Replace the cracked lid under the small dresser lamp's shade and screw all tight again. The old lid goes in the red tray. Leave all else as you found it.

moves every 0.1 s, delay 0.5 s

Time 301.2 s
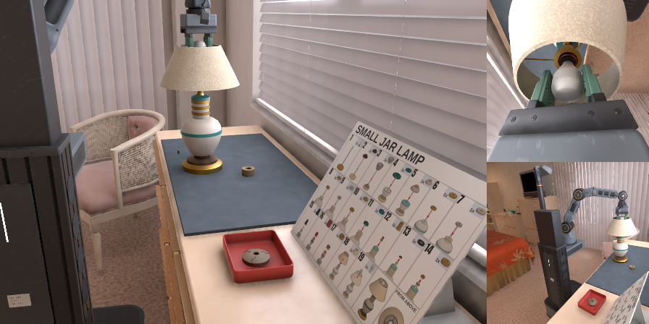C519 R467534584500600500403500476044e395475540

R500500500499557500500
R500500500500557500500
R500500500500557500500
R500500500500557500500
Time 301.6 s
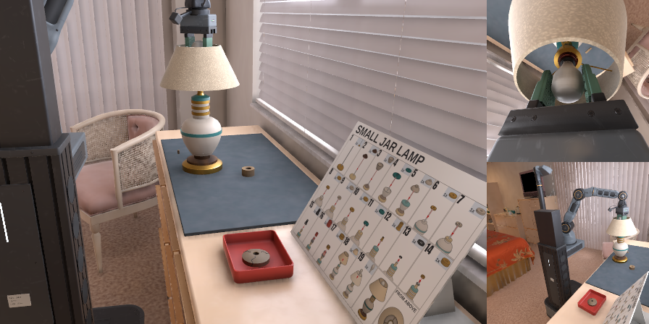C519 R467534584500600500417500556044e395475540

R500500500500556500500
R500500500500557500500
R500500500500557500500
R500500500500557500500
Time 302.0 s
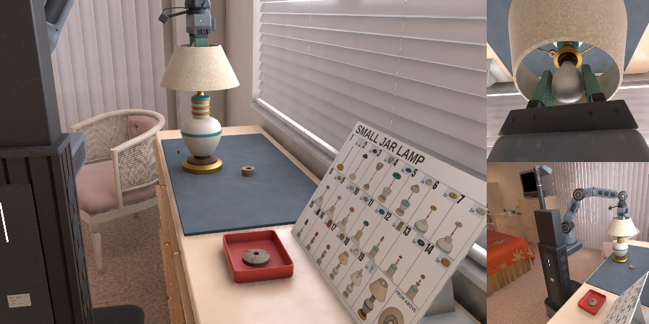C519 R467534584500600500489500599044e395475540

R500500500500555500500
R500500500500548500500
R500500500500540500500
R500500500500536500500
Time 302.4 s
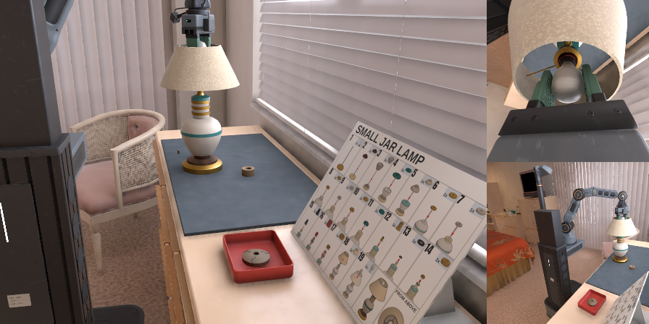C519 R467534584500600500567500574044e395475540

R500500500500535501500
R500500500500534501500
R500500500500532500500
R500500500500521500500
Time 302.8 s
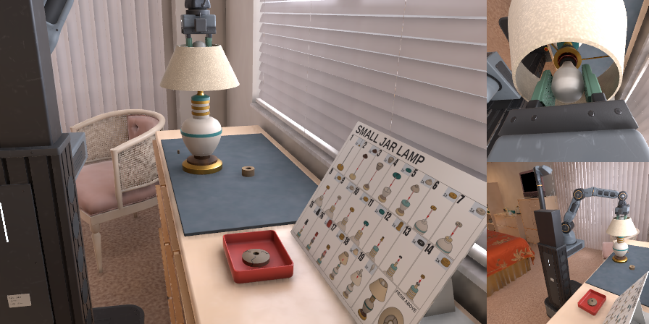C519 R467534584500600500599500511044e395475540

R500500500500509500500
hold
hold
R500500500500501500512
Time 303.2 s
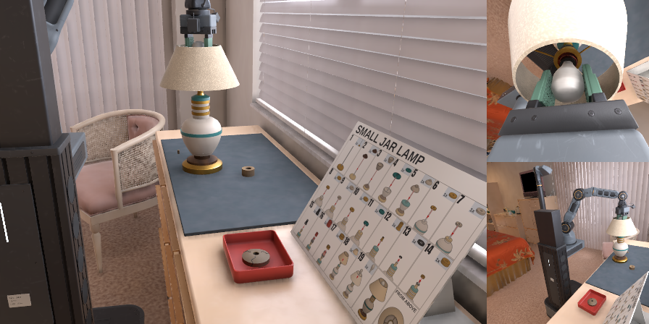C519 R467534584500600500593500463044e395475540

hold
hold
hold
hold
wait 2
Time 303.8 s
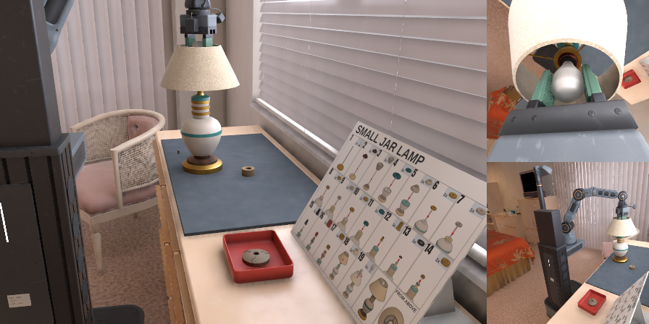C519 R467534584500600500590500457044e395475540

hold
R500493500
R500484500
R500475500
R499469499500500500519
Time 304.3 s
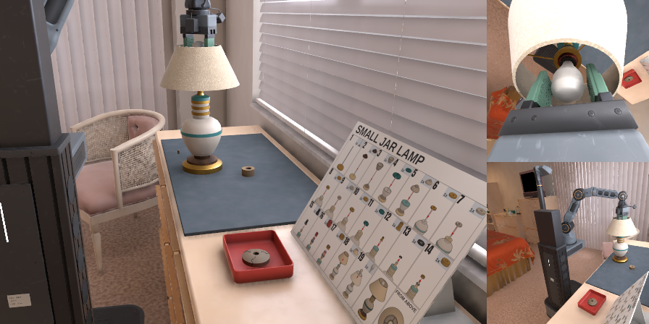C519 R467534584500600500590500456056e395475540

R497468498
R493469496
R481472488
R468476480
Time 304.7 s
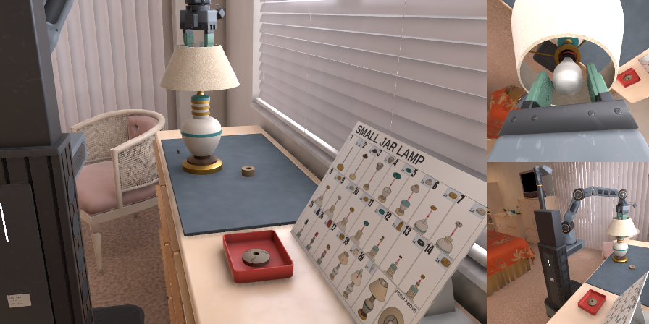C519 R467528584500600500590500456056e394475540

R459485475
R457494474
R463502477
R470505481
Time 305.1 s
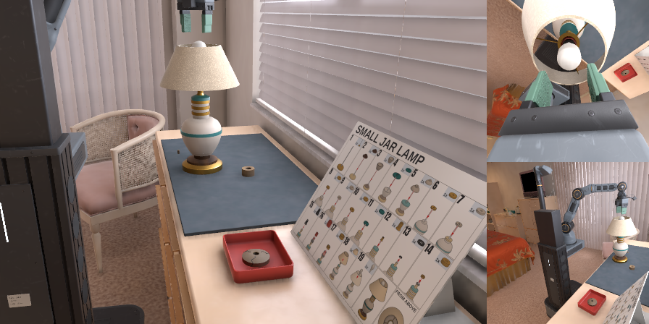C519 R463515581500600500590500456067e391473538

R479505487
R486504492
R493502496
hold
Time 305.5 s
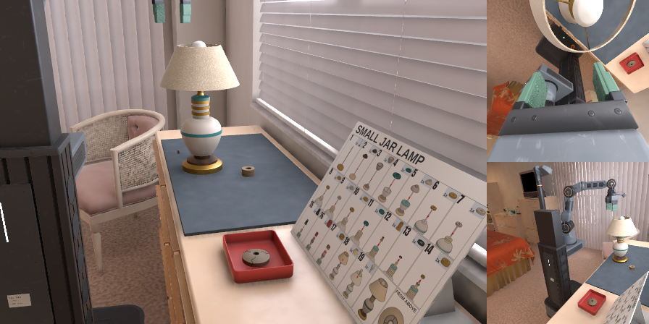C519 R446511571501600501590500456075e373467527

hold
hold
hold
hold
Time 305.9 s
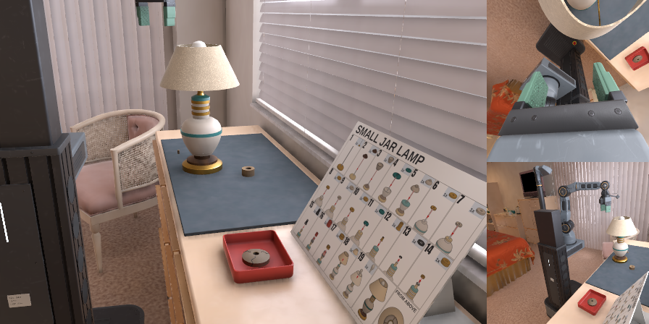C519 R439513567500600500590500456075e366466523

hold
hold
hold
hold
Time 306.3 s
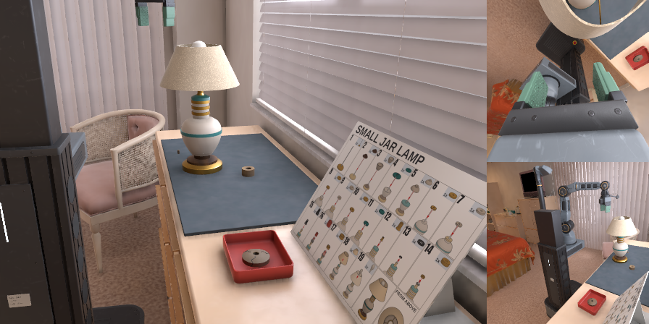C519 R439513567500600500590500456075e367466523

hold
hold
hold
hold
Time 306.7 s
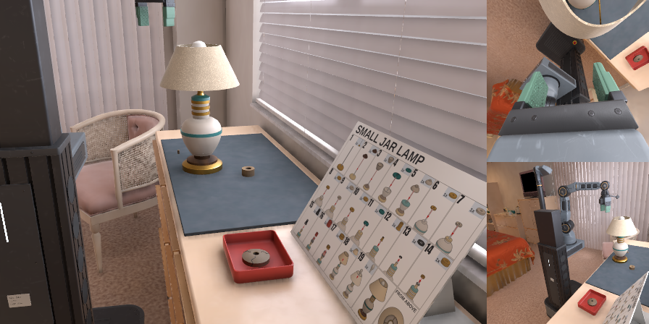C519 R439513567500600500590500456075e367466523

hold
hold
hold
hold
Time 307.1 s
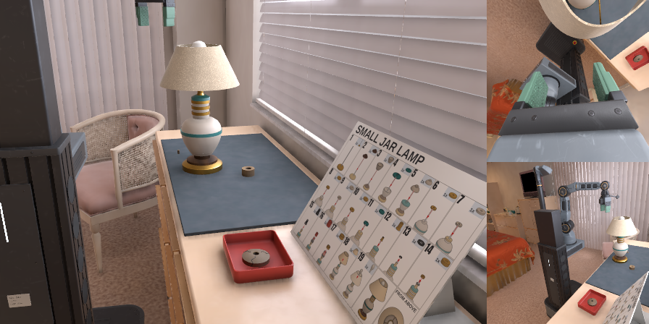C519 R439513567500600500590500456075e367466523

done
